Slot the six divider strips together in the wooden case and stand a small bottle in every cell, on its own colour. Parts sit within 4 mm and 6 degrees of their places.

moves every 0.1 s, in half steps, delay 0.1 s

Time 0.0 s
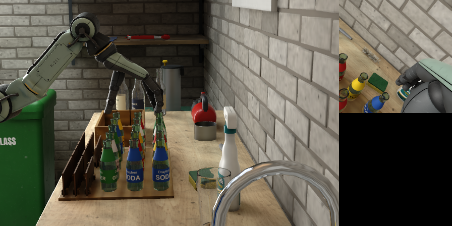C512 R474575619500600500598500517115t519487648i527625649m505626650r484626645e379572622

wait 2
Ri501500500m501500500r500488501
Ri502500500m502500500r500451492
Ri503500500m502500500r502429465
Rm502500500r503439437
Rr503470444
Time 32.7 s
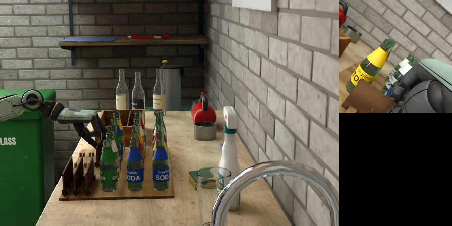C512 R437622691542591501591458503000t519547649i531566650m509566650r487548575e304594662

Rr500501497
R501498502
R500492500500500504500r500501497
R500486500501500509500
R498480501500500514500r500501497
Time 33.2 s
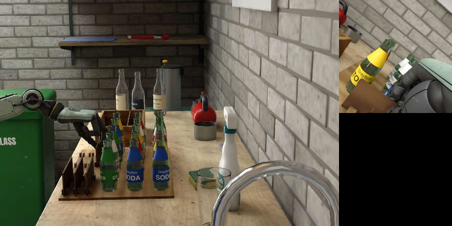C512 R437621691541591501591459503000t519547649i531566650m509566650r487549571e304595662

R497474499498500520500
R496462500499500524500
R493452504499498524500t502522491i497490496r500502499
R489454521498488520500
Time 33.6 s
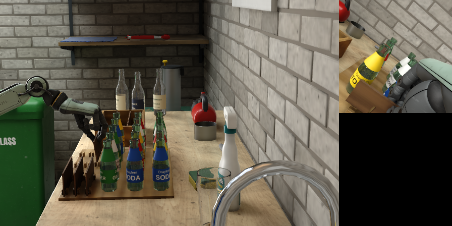C512 R436615691527596501596473503000t520548649i531566650m509566649r487550568e312596665

R488464541499478513500
R487476555499470506500
R489482561500464500500
R488486564499462498500
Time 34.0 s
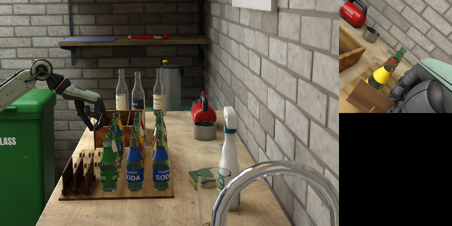C512 R433607699518598502597482518000t519548648i530566650m508566649r487552567e321596667

R489488566499464498500
R489488566500464500500
R489488566500464500500
R490486563500464500500
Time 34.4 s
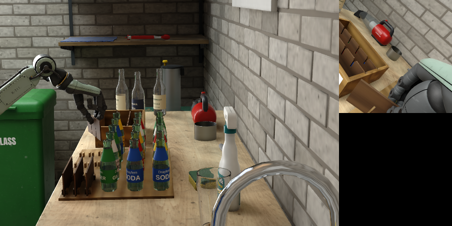C512 R430604713518598506588482544000t519548648i530566650m508566649r487552567e325596668

R490486563500464500500
R489488566500462500500
R491488565501462502500
R493488561501464502500
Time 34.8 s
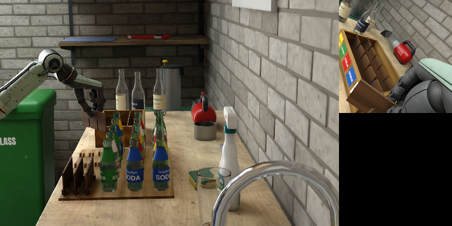C512 R428601728516598509572482567000t519548648i530566650m508566649r487552567e332595671

R501488558500464500500
R511490555500464500500
R519490549500464500500
R531490542500464500500
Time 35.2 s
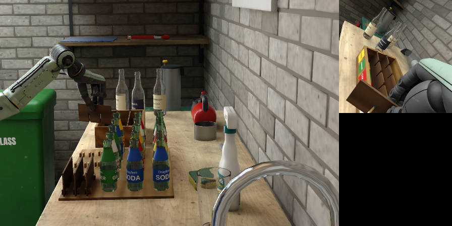C512 R428599741512598513550483585000t519548648i530566650m508566649r487552567e343593677

R542492537500464500500
R551494532500464500500
R557494528500464500500
R561494526500466500500
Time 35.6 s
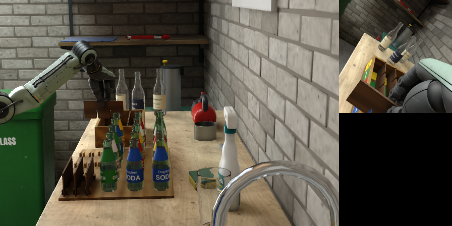C512 R436598750509599515524484596000t519548648i530566650m508566649r487552567e359586683

R560496524500468500500
R542506518499472498500
R522516510499480498500
R507512503
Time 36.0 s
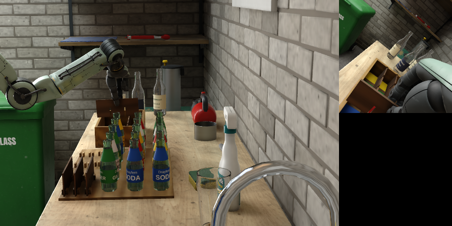C512 R449598755505599515499485599000t519548648i530566650m508566649r487552567e376576688

R500502500
hold
R500500500
hold
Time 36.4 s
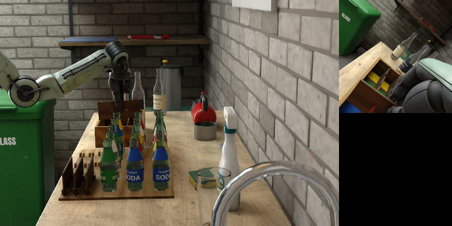C512 R449599756505599516496485599000t519548648i530566650m508566649r487552567e377575688

R500504500502500499500
R499506498502500496500
R499506498502500496500
R499506498502500496500
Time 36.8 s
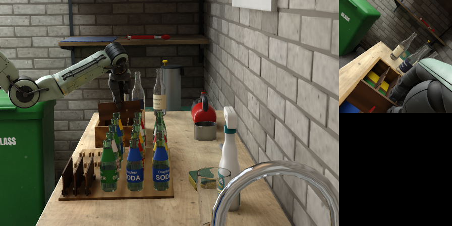C512 R450600756506598516496484599000t519548648i530566650m508566649r487552567e376576688

R499510498501500497500
R500514500
R498512501
R497508499
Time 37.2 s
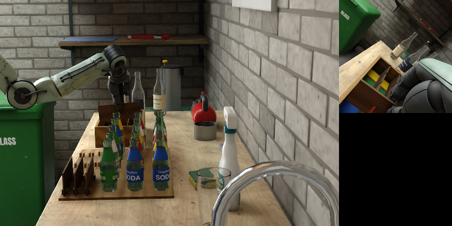C512 R450602755508598517495483598000t519548648i530566650m508566649r487552567e375577687

R494504499t501522491
R494502499
R497504499499500503500
R503508501499500506500
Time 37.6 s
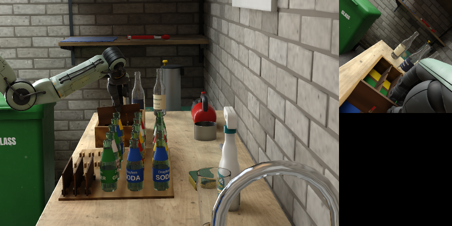C512 R449604755508598517495483598000t519548648i530566650m508566649r487552567e374577687

R507512500500500507500
R507514500501500509500
R507520500
R504526500499500503500
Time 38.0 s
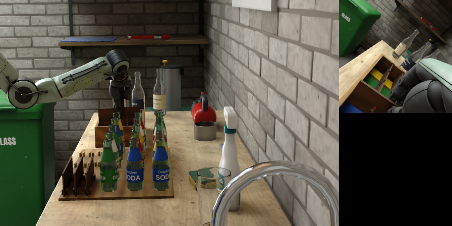C512 R450606755502599517496483598000t519548648i530566650m508566649r487552567e376576687

R503536501
R501544502
R500548500
R499544498
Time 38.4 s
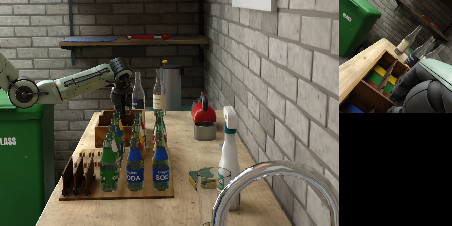C512 R450614756501599517496483599000t519548648i530566650m508566649r487552567e376576687

R499532498
R500520500
R500508500500500500500
hold
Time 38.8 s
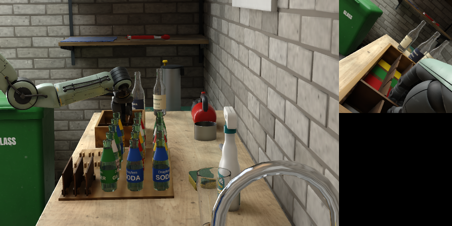C512 R450622755501599517496483599000t519548648i530566650m508566649r487552567e375577687

R500500500
hold
Rt501516494i499493497m499492496
Rt500506498i500498499m500497499
R500498500t500499500i500501500m500501500
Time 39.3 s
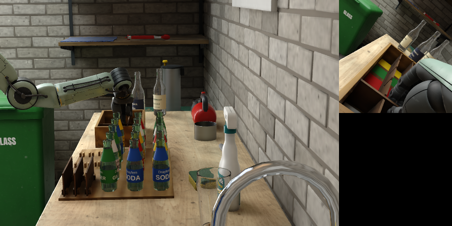C512 R450622755501599517496483599000t519548648i530566650m508566649r487552567e376576687

R500496500
R500496500i500501500m500501500
R500496500t500500499i500501500m500501500
R500492500t500498500i500503500m500503500
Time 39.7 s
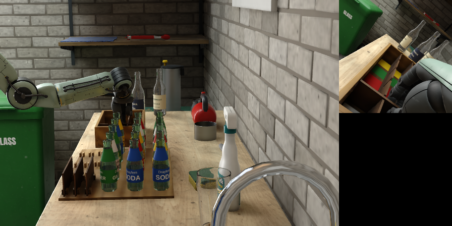C512 R450621755501599517496483599002t519546649i530567650m509567650r487552567e376576687

R500476500t500494500i500505500m500505500r500498503
R499458498i500504500m500504500r500497507
R495440489502506499500t501496500i500502500m500502500r500497508
R489432474502512499500t501499500r500498508
